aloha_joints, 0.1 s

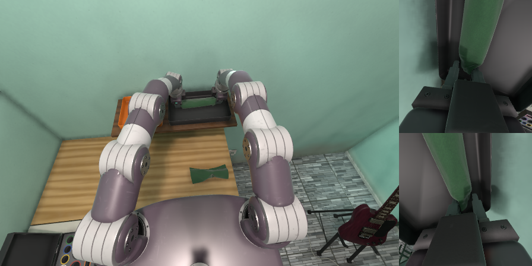R joints -1 61 17 45 0 36 -89, 692 -178 1152, 36 0 -93, 93 0 36, 32. L joints -15 70 6 43 -8 41 -70, 687 45 1150, 35 1 -94, -94 0 -35, 32. Torso joints 980. Base. Head -6 56. Camera 16 -8 1844, 55 -5 -83, -10 -100 0
[-0.260, 1.214, 0.111, 0.759, -0.148, 0.717, -1.215, 0.34, -0.019, 1.057, 0.303, 0.786, -0.006, 0.620, -1.548, 0.34, 0.980, 0.000, 0.000, 0.000, -0.099, 0.980]

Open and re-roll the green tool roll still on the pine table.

[-0.258, 1.153, 0.135, 0.812, -0.154, 0.692, -1.211, 0.34, -0.016, 1.005, 0.323, 0.826, -0.005, 0.604, -1.553, 0.34, 0.980, 0.000, 0.000, 0.000, -0.097, 0.979]
